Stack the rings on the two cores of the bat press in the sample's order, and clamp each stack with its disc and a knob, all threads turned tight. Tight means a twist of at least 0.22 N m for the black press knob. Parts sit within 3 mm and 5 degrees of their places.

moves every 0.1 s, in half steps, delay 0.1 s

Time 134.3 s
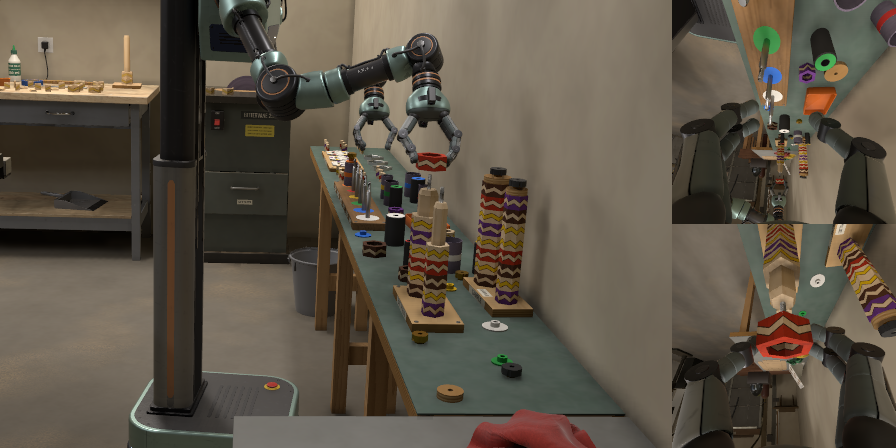C514 R551572688505582442600500508049t500467645i512534646m488534647e473549736 L535600894504582443600500507055t500537645i512465646m488465646e456570943

hold
R496520498503500500500
R496542498504500499500
R494552500503498497500
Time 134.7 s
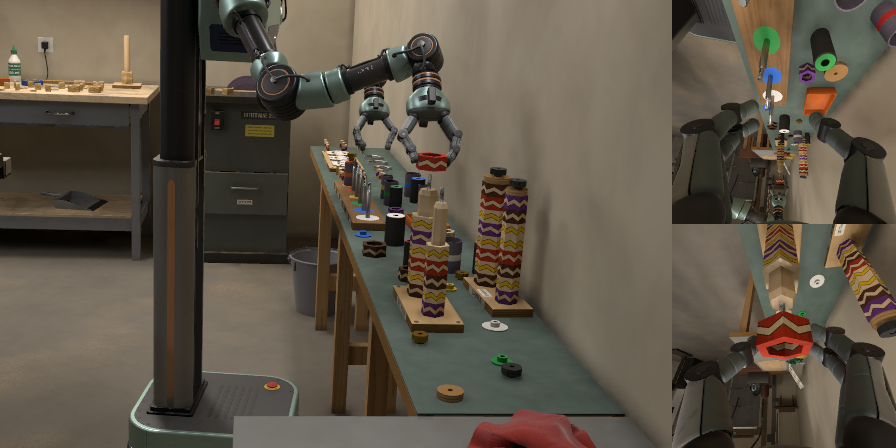C514 R551574688505582443600500509049t500467645i512534646m488534647e473549736 L535600894504582443600500507055t500537645i512465646m488465646e456570943

R496548501
R497540500
R499538501
R499544501
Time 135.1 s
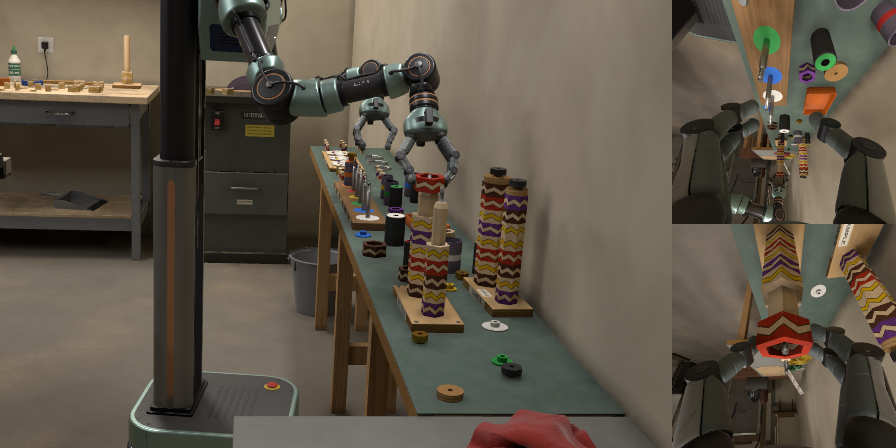C514 R551583688506583444600499509049t500467645i512534646m488534647e471552737 L535600894504582443600500507055t500537645i512465646m488465646e456570943

R497550503
R497544503
R496532501
R497514503
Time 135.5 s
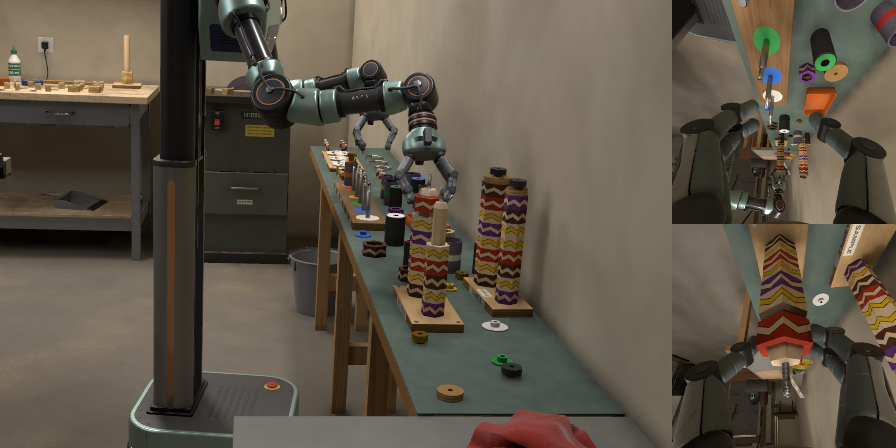C514 R551594688506583444600499509049t500467645i512534646m488534647e470555740 L535600894504582443600500507055t500537645i512465646m488465646e456570943

hold
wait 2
R499502501t500512498i500490498m500490498
Rt500501500i500499500m500499500
Rt500499500i500502500m500502500
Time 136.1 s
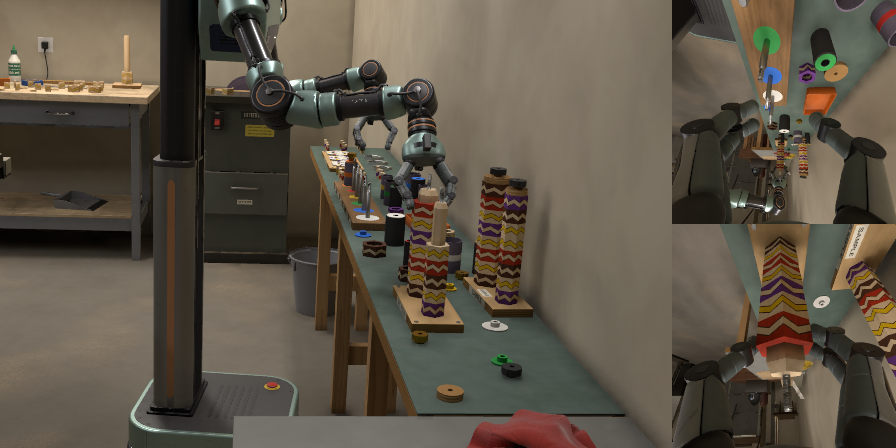C514 R551596688506582444600499509049t500467645i512534646m488534647e470555741 L535600894504582443600500507055t500537645i512465646m488465646e456570943

R497496503t500497500i500503500m500503500
R497484517t500497500i500503500m500503500
R494470535500498500500t500496500i500504500m500504500
R493462563501484501500i500502500m500503500
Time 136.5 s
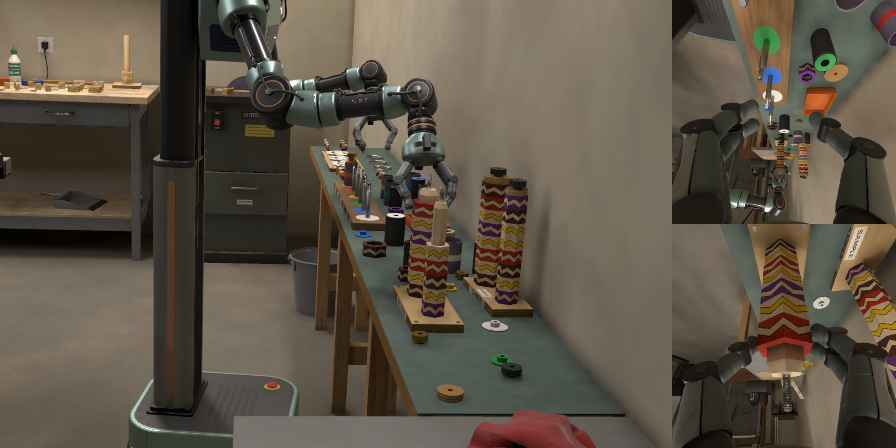C514 R551595689506583444600499509055t500464645i512537647m488537647e470555741 L535600894504582443600500507055t500537645i512465646m488465646e456570943

R495462583503468503500t500497500
R503478598504454504500
R513498605504442504500
R520518607504438504500
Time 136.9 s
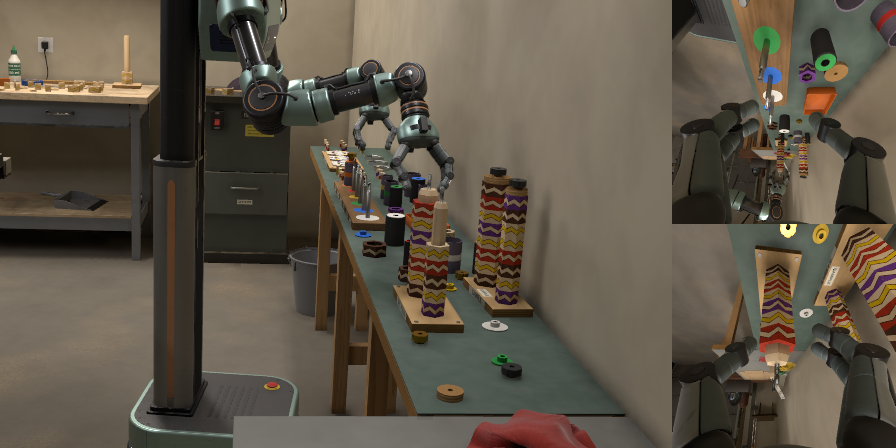C514 R551589705516584447596500529061t500461645i512539647m488539647e465559742 L535600894504582443600500507055t500537645i512465646m488465646e456570943

R523526604505436506500
R523532604505434506500
R525534600507434505500
R525538600505430506500
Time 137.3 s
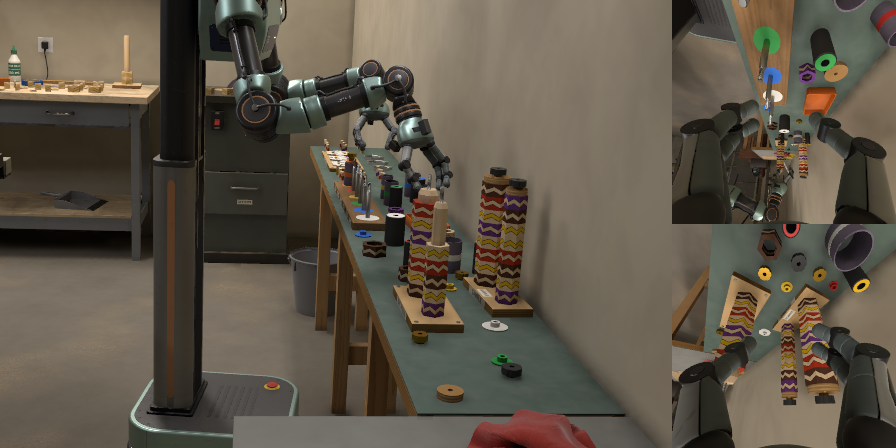C514 R556594727533586462573502568061t500460645i512539647m488539647e460565750 L535600894504582443600500507055t500537645i512465646m488465646e457570942

R525538597505426506500
R523542596505424506500
R525542594504424504500
R525540594503420506500
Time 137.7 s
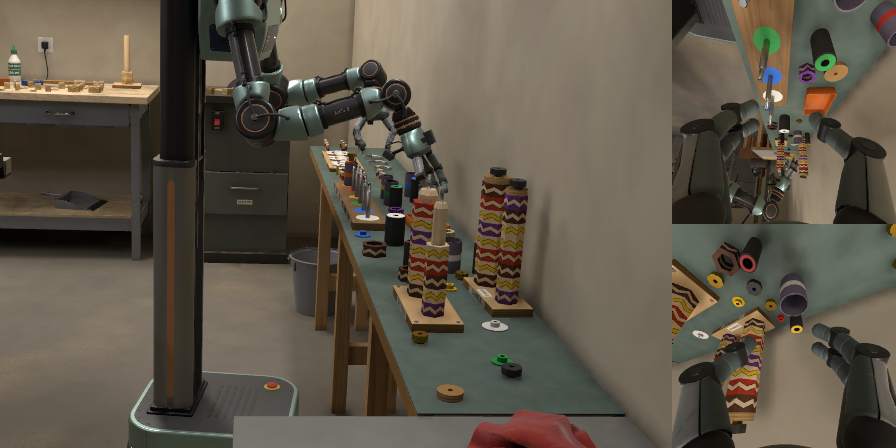C514 R562603748543589486529501596061t500460645i512539647m488539647e460570758 L535600894504582443600500507055t500537645i512465646m488465646e457570942

R525542597503418506500
R525542594501420504500
R523542596501422504500
R523542599500424503500
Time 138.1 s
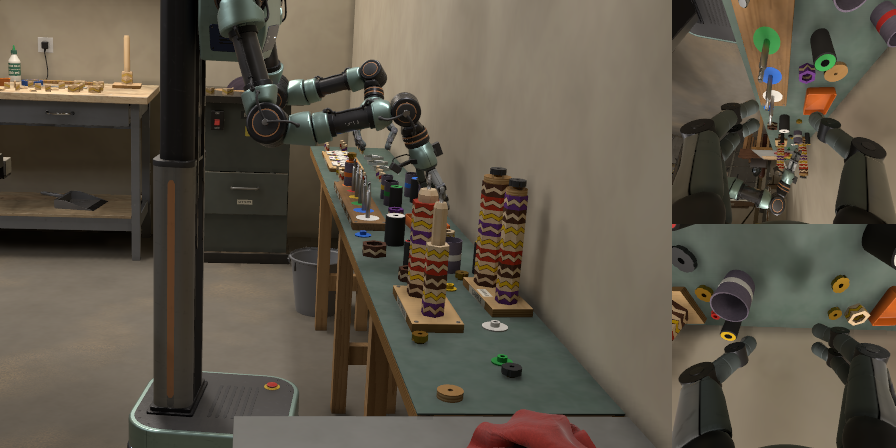C514 R568612769540591512473500596061t500460645i512539647m488539647e466571768 L535600894504582443600500507055t500537645i512465646m488465646e457570942

R525542597499430501500
R525544600499434501500
R522540594497442500500
R521538593497450500500
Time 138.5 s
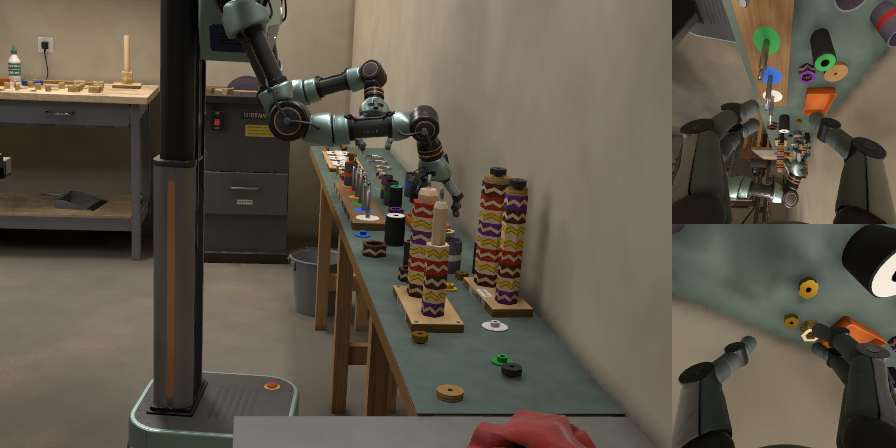C514 R574622790528592529429499571061t500460645i512539647m488539647e478569780 L535600894504582443600500507055t500537645i512465646m488465646e456570943

R518536584497458500500
R515528566499470499500
R508520547499480499500
R503508524500490500500
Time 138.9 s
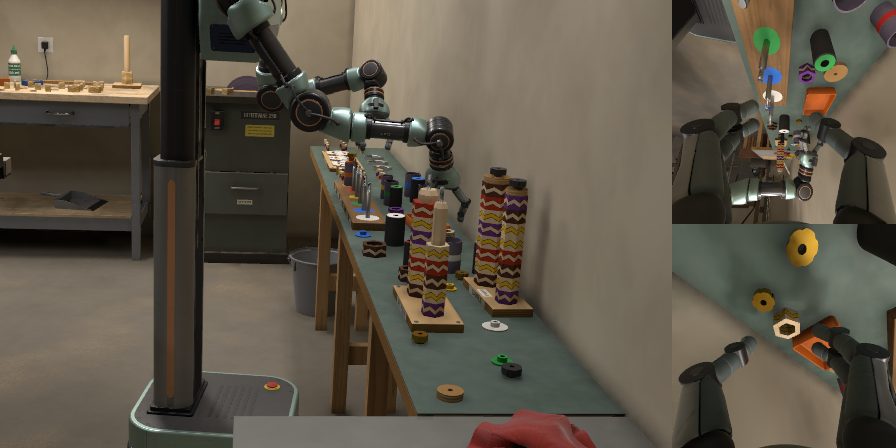C514 R578629806518592534412499548061t500460645i512539647m488539647e489563789 L535600895504582442600500507055t500537645i512465646m488465646e456570943

R500500506
hold
hold
hold
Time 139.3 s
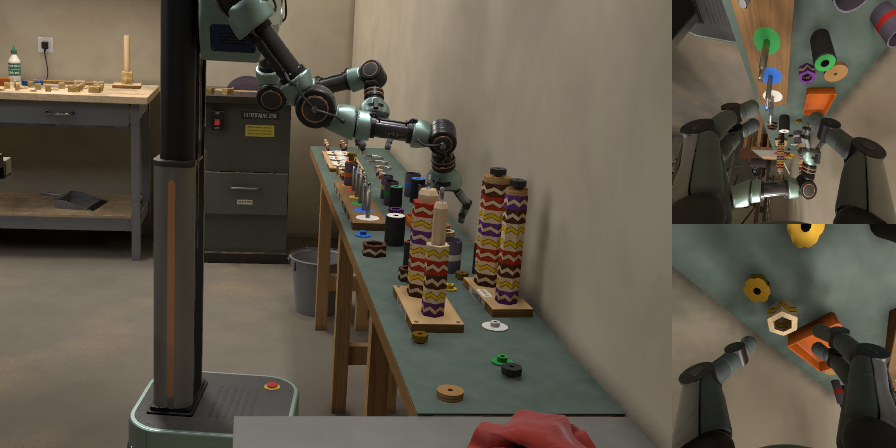C514 R579631811516592535409499542061t500460645i512539647m488539647e491562791 L535600895504582442600500507055t500537645i512465646m488465646e456570943

hold
R497498497
hold
R497498497
hold
R499498499
hold
R500504500t500505500i500495500m500495500
